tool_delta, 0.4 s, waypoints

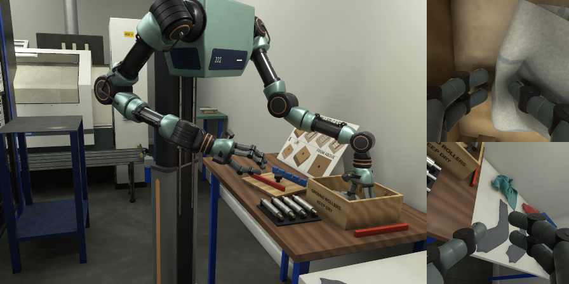R 141 301 911, 92 36 -13, 23 -79 -56, 22, tips 0 -20 145, 12 19 146, -12 19 146. L 528 489 1056, 5 99 -13, -32 14 94, 20, tips 0 19 146, 12 -18 147, -12 -18 147. Base. Camera 525, 1 24 97, 100 -3 0

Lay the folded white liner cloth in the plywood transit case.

R500500500500500500499t500500500i500500500m500500500 L499499465500500500501t500500500i500500499m500500500 B500500500
